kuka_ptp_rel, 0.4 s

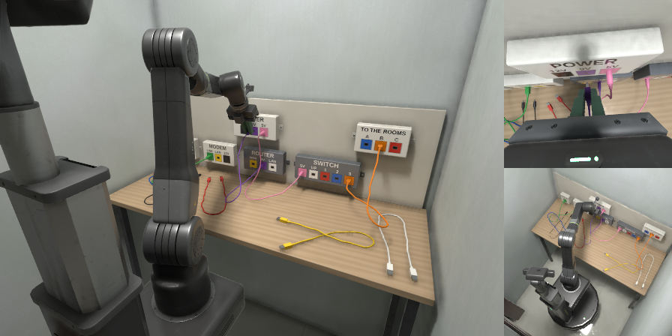R joints -20 22 79 -12 52 24, 626 99 245, 48 0 -88, 2 -100 0, 11. Torso joints 371. Base. Camera -345 -433 555, 81 43 -39, 46 -89 -2

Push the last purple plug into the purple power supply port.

PTP_REL {A1 0.22, A2 0.98, A3 -1.23, A4 0.16, A5 0.20, A6 -0.33}
GRIP(0.3)
